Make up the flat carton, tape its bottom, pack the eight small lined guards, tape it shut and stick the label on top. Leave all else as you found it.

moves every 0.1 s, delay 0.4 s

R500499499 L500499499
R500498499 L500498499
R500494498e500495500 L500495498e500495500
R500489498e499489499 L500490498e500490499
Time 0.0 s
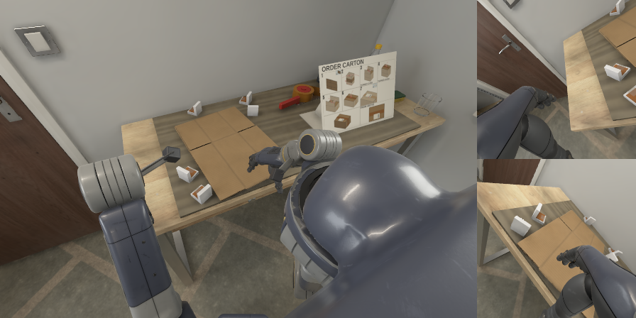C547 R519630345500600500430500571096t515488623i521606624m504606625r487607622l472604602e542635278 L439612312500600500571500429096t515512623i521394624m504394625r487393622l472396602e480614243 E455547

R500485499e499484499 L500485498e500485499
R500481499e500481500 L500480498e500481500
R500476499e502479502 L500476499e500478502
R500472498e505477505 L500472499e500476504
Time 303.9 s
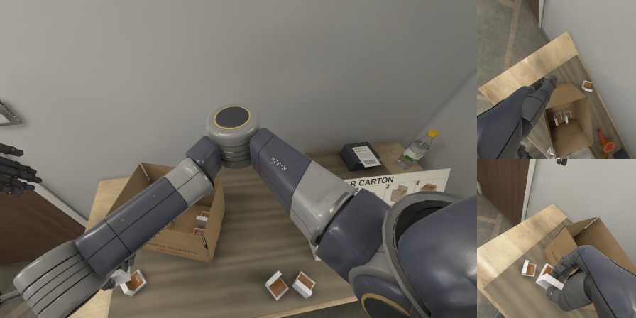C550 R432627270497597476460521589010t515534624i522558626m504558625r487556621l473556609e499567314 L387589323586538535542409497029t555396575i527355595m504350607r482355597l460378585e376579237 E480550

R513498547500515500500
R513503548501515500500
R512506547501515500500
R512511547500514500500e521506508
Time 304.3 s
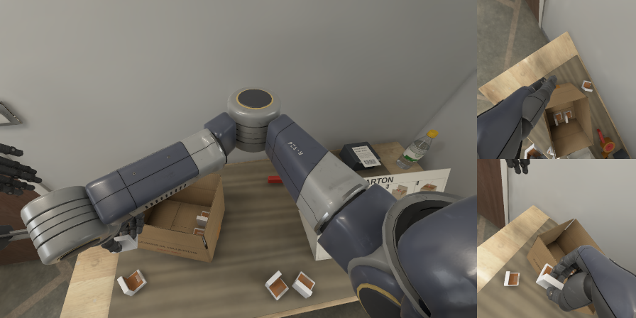C550 R436616287493597477476521595009t515534624i522558626m504558625r487556621l473556609e507562320 L387589323586538535542409497029t555396575i527355595m504350606r482355597l460378585e376579237 E480550

R512515547500514500500e520505507
R513517547501514500500e516506505
R512517543501513500500e512509503
R508511526e508505502
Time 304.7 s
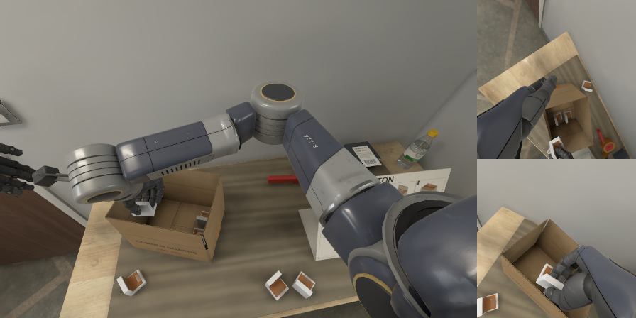C550 R441617308488597479499521598009t515534624i522558626m504558625r487556621l473556609e517563325 L387588323586538535542409497029t555396575i527355595m504350606r482355597l460378585e376579236 E480550

hold
R501499499500501500500
R501498498
hold
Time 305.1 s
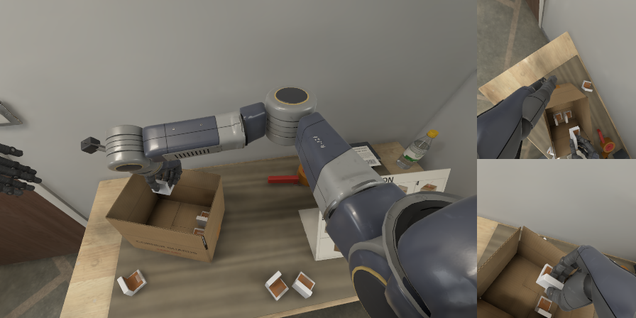C550 R445625328485597482518521596009t515534624i522558626m504558625r487556621l473556609e525566327 L387589323586538535542409497029t555396575i527355595m504350606r482355597l460378585e376579236 E480550

hold
hold
R500520502
R498540505
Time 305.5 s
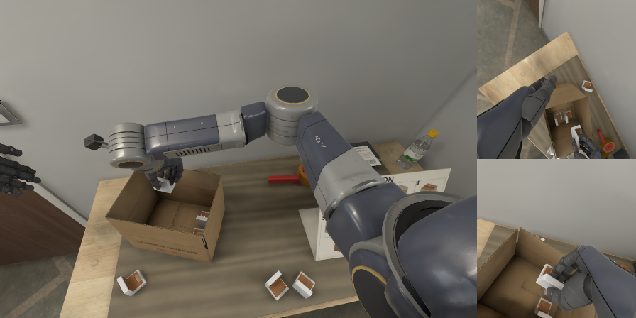C550 R445625329485597482518521596009t515534624i522558626m504558625r487556621l473556609e525566327 L387588323586538535542409497029t555396575i527355595m504350606r482355597l460378585e376579236 E480550

R497548506e496524495
R497548506e495521494
R498548506501500501500e494522493
R498547506e494522492
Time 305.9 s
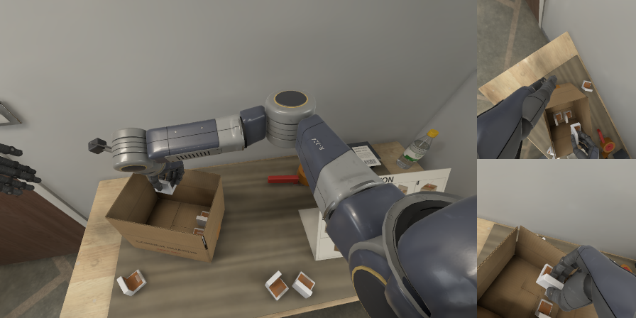C550 R445631329485597482519521596009t515534624i522558626m504558625r487556621l473556609e525568327 L387588323586539535542409497029t555396575i527355595m504350606r482355597l460378585e376579236 E480550

R498546506e491523490
R498545506e490523488
R499541504e490521488
R500535502e491517489
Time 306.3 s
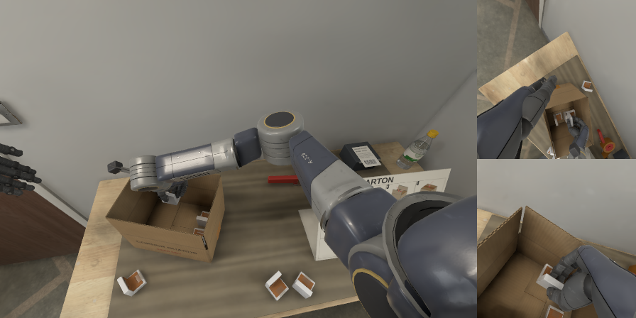C550 R443650332485597482518521596009t515534624i522558626m504558625r487556621l473556609e523578325 L387589323586539535542409497029t555396575i527355595m504350606r482355597l460378585e376579236 E480550

R500530500e492514490
R501526500
R502525500
R501523499
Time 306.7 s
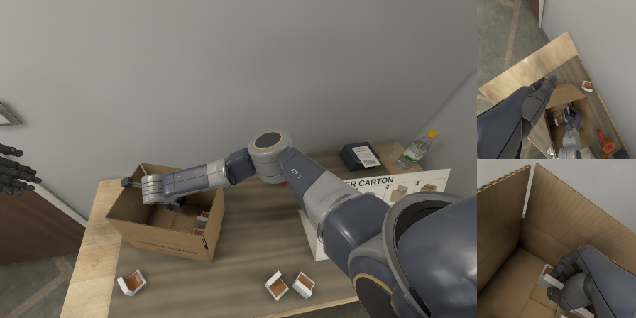C550 R442670335484597482518521596009t515534624i522558626m504558625r487556621l473556609e519588320 L387589323586539535542409497029t555396575i527355595m504350606r482355597l460378585e376579236 E480550

R502514499
R502504499
hold
hold
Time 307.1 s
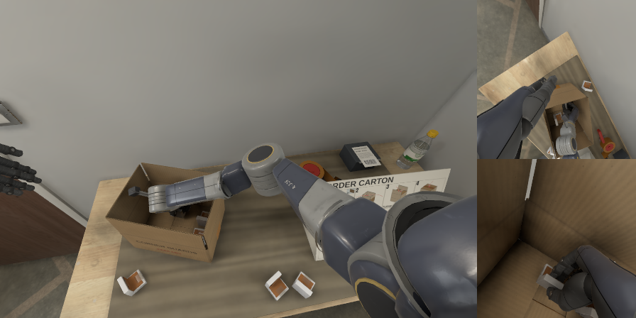C550 R442684335484597482518521596009t515534624i522558626m504558625r487556621l473556609e516594316 L387589323586539535542409497029t555396575i527355595m504350606r482355597l460378585e376579236 E480550

hold
hold
R500498499
hold
hold
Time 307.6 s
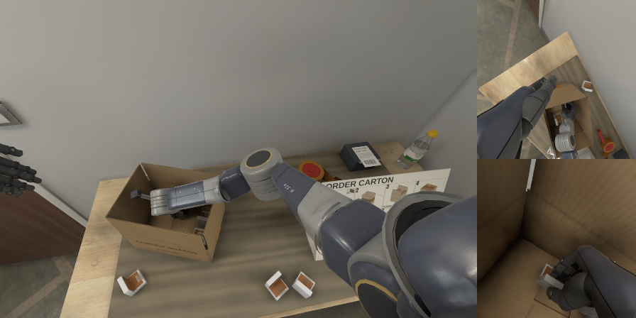C550 R442687335484597482518521596009t515534624i522558625m504558625r487556621l473556609e516596314 L387589323586539535542409497029t555396575i527355595m504350606r482355597l460378585e376579236 E480550

hold
Rt500505499i499497499m500499500
Rt500501500i500499500m500499500r500499500
Rt500499500i500502500m500502500r500502500l500502500
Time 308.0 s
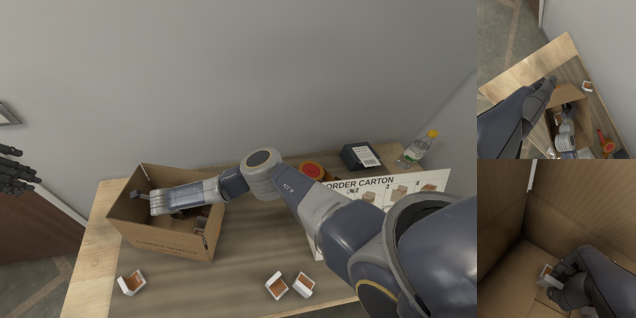C550 R441686335484597482518521596009t515534624i522558625m504558625r487556621l473556609e515596314 L387589323586538535542409497029t555396575i527355595m504350606r482355597l460378585e376579236 E480550

Rt500497500i500503500m500503500r500503500l500503500
Rt500496500i500504500m500504500r500505500l500505500
Rt500494500i500507500m500506500r500510500l500507500
Rt500496500l500508500
Rl500508500
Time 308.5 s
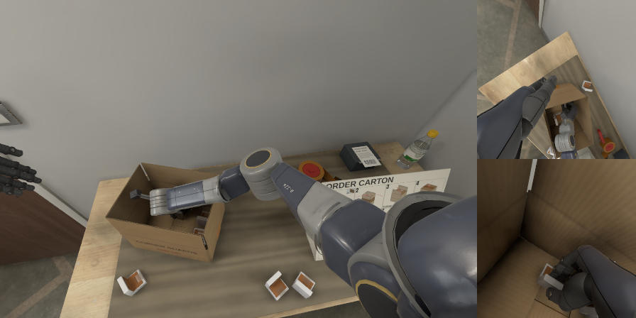C550 R441686335484597482518521596011t515533625i522559626m504559625r487556621l473556609e515596314 L387589323586538535542409497029t555396575i527355595m504350606r482355597l460378585e376579236 E480550

hold
Rl500503500
R502487499
R502466499e507483513
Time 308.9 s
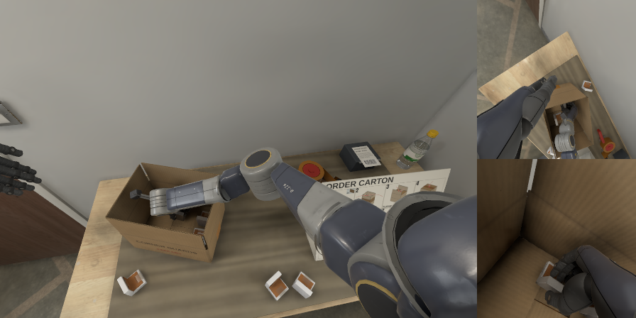C550 R441686335484597482518521596024t515527624i521566626m504566625r487567621l473565609e515596314 L387589323586538535542409497029t555396575i527355595m504350606r482355597l460378585e376579236 E480550

R502451497e510475517 Lm500501500
R504447494e511475516 Lm500497496
R505447492e510476514
R506448492e509476512
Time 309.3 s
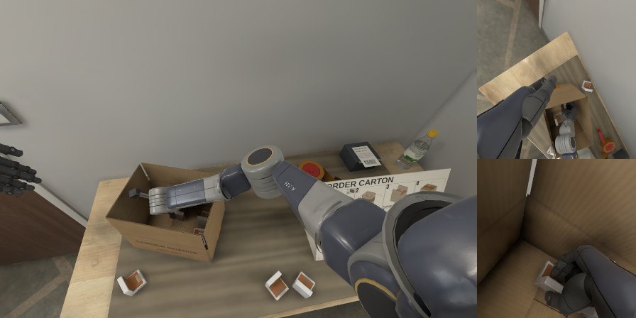C550 R442682335484597482518520596025t515527624i521567626m504566625r487567621l473569609e516595315 L387589323586538535542409497029t555396575i527355595m504350606r482355597l460378585e376579236 E480550

R505448492e508476510
R505447492e505477508
R505447492e505476507
R505448492e504475506
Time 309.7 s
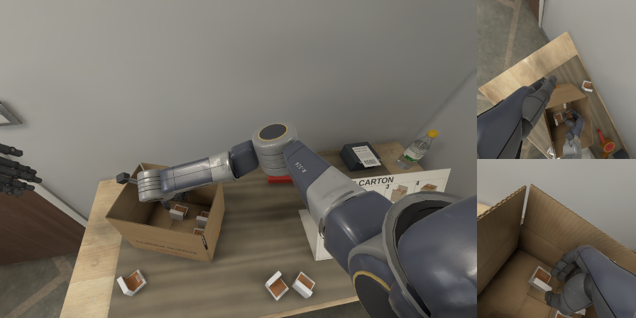C550 R443660333484597483518520596025t515526624i521567626m504566625r487567621l473569609e521584322 L387589323586538535542409497029t555396575i527355595m504350607r482355597l460378585e376579236 E480550

R504460493e503480504
R503481496e500492501
R502495498
hold
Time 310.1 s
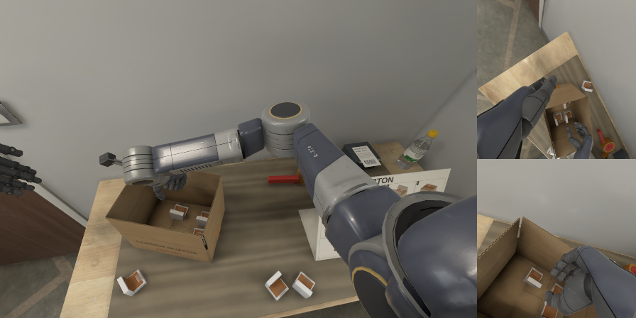C550 R445637330484597483518520596025t515526624i521567626m504566625r487567621l473569609e525574326 L387589323586538535542409497029t555396575i527355595m504350606r482355597l460378585e376579236 E480550

hold
Lt504501501i500502502
Lt519519511i498510511m500502501r500502503l501500500
Lt521547530i496522520m500518512r502511511l502503504
Lt499574543i495530523m500533517r504522518l505505507
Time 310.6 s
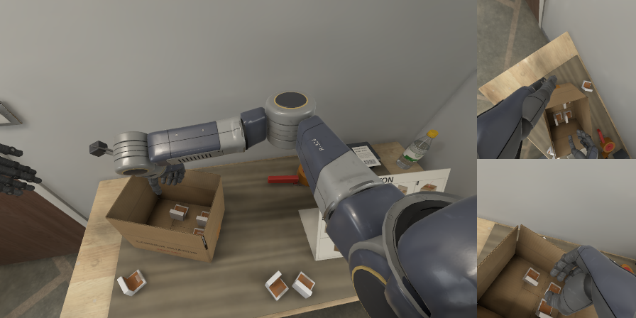C550 R445629328484597482518520596025t515526624i521567626m504566625r487567621l473569609e525568327 L387589323586538535542409497029t555396575i527355595m504350606r482355597l460378585e376579236 E480550

Lt456589539i496528517m500536513r504525517l509513513
Lt442570521i498518509m500521506r503525512l509513512
Lt459542503m500511501r502517507l506509507
Ll503505504
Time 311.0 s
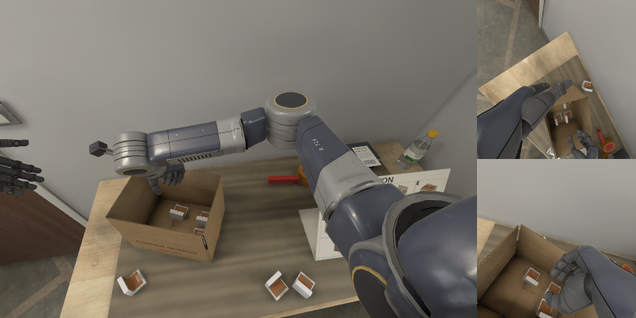C550 R445629328484597482518521596025t515526624i521567626m504566625r487567621l473569609e525569327 L387589323586538535542409497045t576426594i524371611m504362617r484362605l461379587e376579236 E480550

Lt492506498l501503502
R506488500501499500500 L513499502500503503500t494495501i500504501m500505500r500506500l501504503
R515469502504496500500 L532498508499509507500t496496501i500505501m500505500e499486509
R522455504506495501500 L546497512499514510500t499489501i500512501m500512500r500511500l501508504e500481517
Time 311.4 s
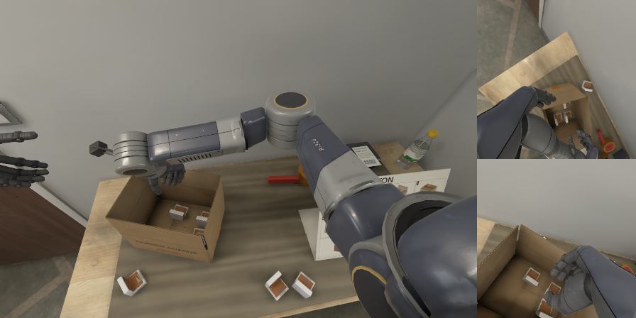C550 R445629328484597482518521596025t515526624i521567626m504566625r487567621l473569609e525568327 L387589323586538535542409497096t521509624i521394624m504393625r488391621l471394601e376579236 E480550

R525451504506495501500e523472505 L551496512499515511500t500488500i500513500m500512500r500512500l500510505e504484524
R525451503506495500500e522471503 L551497511499515512500t500489500i500511500m499512500r500512500l500511504
R523451503506495500500e522472501 L549498508499515512500t500491499i500510499m499512500r500511500l500511502
R522452503506494500500 L549498503499515511500t500489500i500511500m500512500r500512500l500512501e509483526
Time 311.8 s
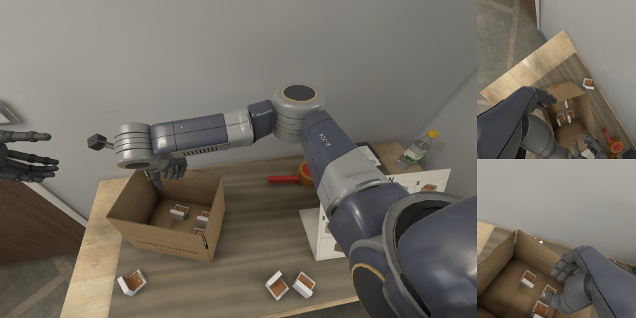C550 R449620329485598486515517598025t515526624i521567626m504566625r487567621l473569609e529565328 L396589325586545526548412494093t515507624i521400625m504398625r488398622l472400605e377576238 E480550

R523452503506494500500 L551498499499514510500t500488500i500510500m500511500r500511500l500504500e508476522
R525454503506495500500 L553498495499513510500t500489500i500505500m500502500r500506500l500503500e509474521
R527458503506495500500 L554498490499513510500t499500500i500502500m500502500l500502500e512480523
R531464504506494500500 L555497487499514509500t500496500i500504500m500503500r500501500e514477522
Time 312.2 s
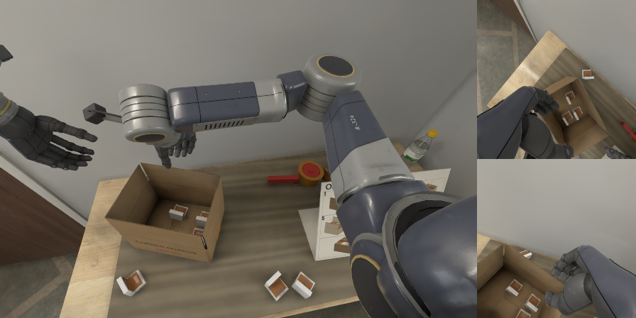C550 R459599331484599494507507599025t515526624i521567626m504566625r487567621l473569609e538553330 L417589328580560506560422483063t515493624i521416625m504415625r488414622l473415610e378570248 E480550

R535471506508492501500 L554498485499514509500t501481496i500512498m500508499e517472523
R539480506511490501500 L554499484499513510500t500495500i500502500m500501500e523478528
R543487507513489501500e554516488 L554499484499513510500t500505500i500496500e528481530
R547495507513489501500 L553502484499513510500e532474528
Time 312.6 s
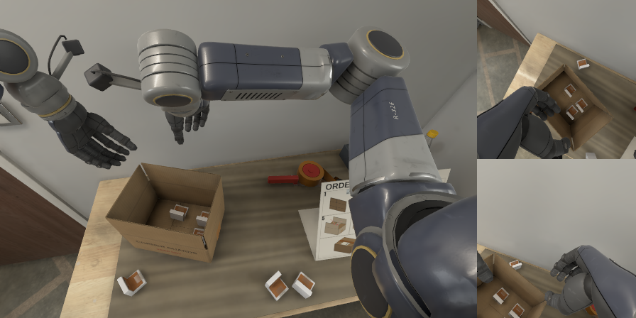C550 R468582333484599501500499600025t515526624i521567626m504566625r487567621l473569609e551543328 L436589326571570492566430473046t515483625i521423625m504421625r488422622l472420610e382560258 E480550

R549499508513488501500 L550506484499513510500e534476526
R549500508514488501500e564545462 L545513483499512508500e532489524
R550500507514488501500 L540520482499509506500
R550501507514488500500 L534528482500507505500
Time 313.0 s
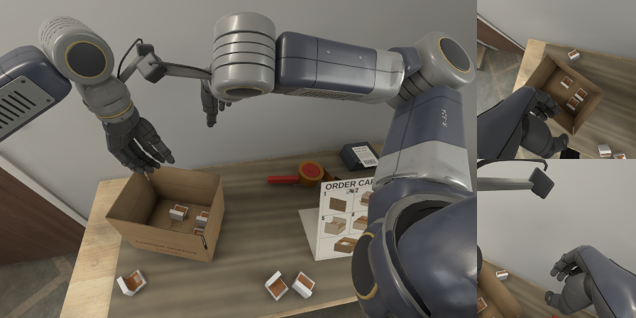C550 R487572337482597516483481597025t515526624i521567626m504566625r487567621l473569609e572543324 L462589318554580475569441458039t515479624i521426625m504424625r488423622l472421610e392550270 E480550

R550501508514488500500 L529536482500506504500
R550501508513488501500e528556421 L527541481499506503500
R550500508514489501500e513551424 L525542481499506504500
R539499507512492501500e501537446 L525543482500505504500
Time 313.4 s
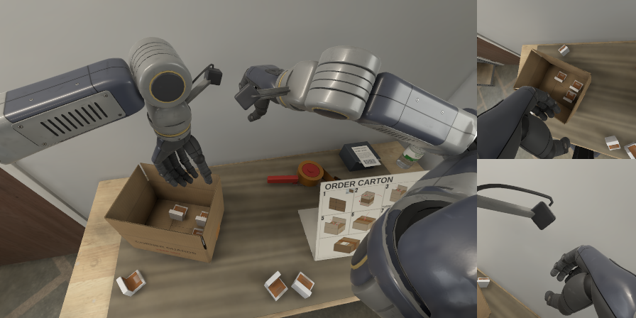C551 R505572341476592530469464588025t515526624i521567626m504566625r487567621l473569609e599562306 L478595312541585467568448449044t515482624i521424625m504424625r488423622l472421610e405543280 E480550

R519499503506496500500e498517477 L525544482500505504500
L525544482500505504500
L525544482500505503500
L525543481500506503500
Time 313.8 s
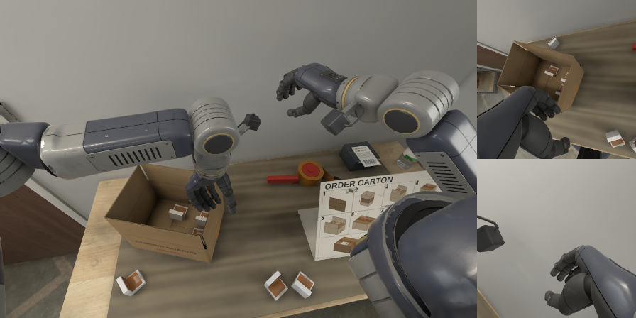C550 R529572347468583545455444570025t515526624i521567626m504566625r487567621l473569609e612586274 L492614303531587462566452442044t515482624i521424625m504424625r488423622l472421610e417550288 E480550

L526543481500506504500
L526543481500505504500
L526543481500505504500
L525543481500505504500e541522495
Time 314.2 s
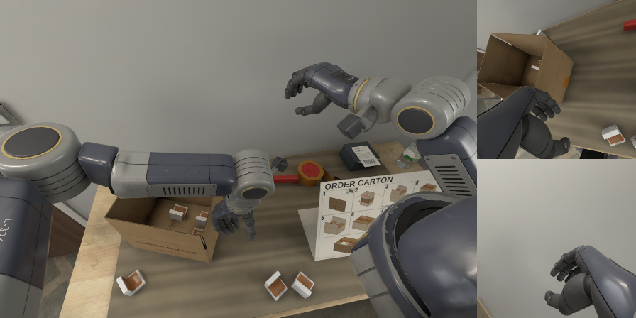C550 R532572348467582547453443567025t515526624i521567626m504566625r487567621l473569609e612591268 L503634296523589460564455437044t515482624i521424625m504424625r488423622l472421610e431560293 E480550

L525544481500505504500e542522491
L525544482500505504500e542524487
L526544481500506503500e542525483
L520533485501505502500
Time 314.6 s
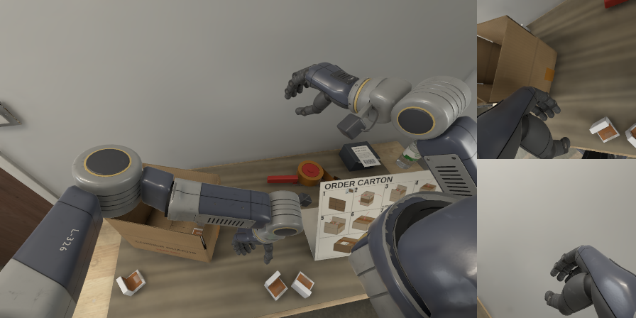C550 R532572347467582547453443567025t515526624i521567626m504566625r487567621l473569609e612591268 L513651289514589458561458433044t515482624i521424625m504424625r488423622l472421610e448572293 E480550

L508514492501502501500
L501502498
hold
hold
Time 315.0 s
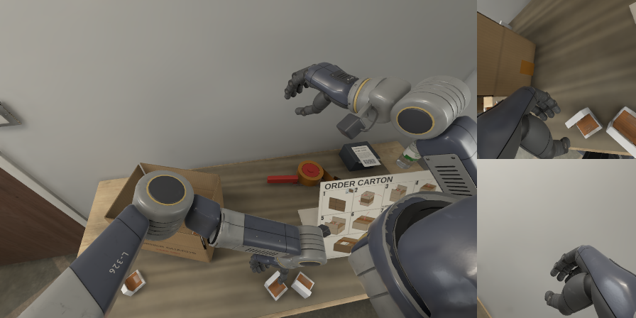C550 R532572348467582547453443567025t515526624i521567626m504566625r487567621l473569609e612590268 L524671281505590456558461428044t515482624i521424625m504424625r488423622l472421610e466582288 E480550

hold
hold
R499499497 L499499498
hold
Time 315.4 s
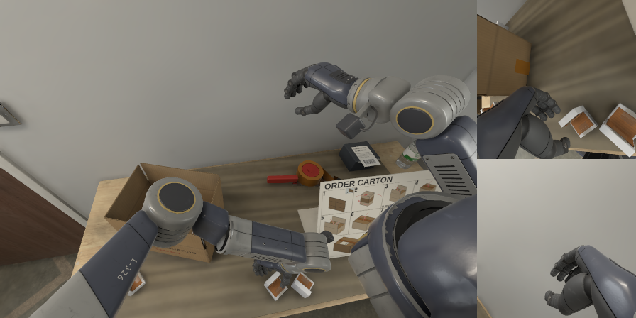C550 R532572348467582547453443567025t515526624i521567626m504566625r487567621l473569609e612590268 L526675280503590456557463427044t515482624i521424625m504424625r488423622l472421610e470585286 E480550

hold
hold
R499500498
L500502499
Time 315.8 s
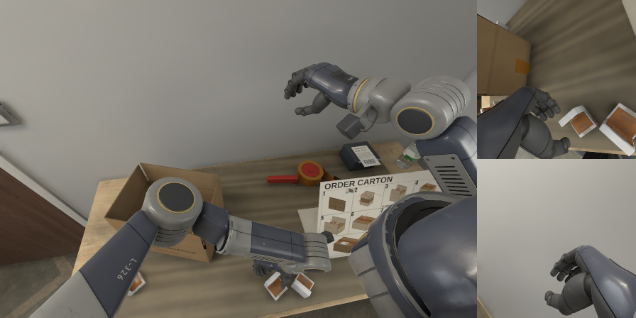C550 R531572347467582547453443567025t515526624i521567626m504566625r487567621l473569609e611590268 L526675279503590456557463427044t515482624i521424625m504424625r488423622l472421610e470585286 E480550

L499515499
L499529499
L498531499
L499526499e508512491
